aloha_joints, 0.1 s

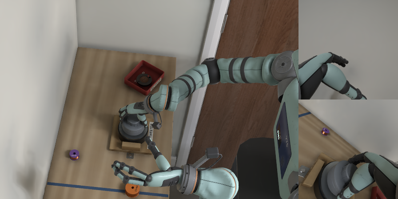R joints 49 34 -37 107 64 -126 111, 531 -152 78, 1 0 -100, 95 -31 1, 67, tips 2 0 104, 22 78 106, 6 80 105. L joints 58 35 11 128 48 -100 141, 518 250 527, 77 -62 14, -61 -79 -8, 81, tips 13 10 103, 18 -89 104, 3 -89 105. Torso joints 267. Base. Camera 512 818 1423, -1 -63 -78, -99 -8 8
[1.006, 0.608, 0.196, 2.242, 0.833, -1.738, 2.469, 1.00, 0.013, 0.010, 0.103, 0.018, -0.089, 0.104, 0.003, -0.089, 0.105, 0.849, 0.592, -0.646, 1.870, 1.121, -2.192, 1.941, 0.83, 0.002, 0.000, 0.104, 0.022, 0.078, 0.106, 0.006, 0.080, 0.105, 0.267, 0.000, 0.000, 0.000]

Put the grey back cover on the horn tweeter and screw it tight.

[1.011, 0.607, 0.193, 2.247, 0.834, -1.747, 2.474, 1.00, 0.013, 0.010, 0.103, 0.018, -0.089, 0.104, 0.003, -0.089, 0.105, 0.854, 0.491, -0.611, 1.811, 1.190, -2.473, 2.250, 0.63, 0.020, 0.039, 0.102, 0.017, 0.048, 0.102, 0.003, 0.060, 0.102, 0.267, 0.000, 0.000, 0.000]
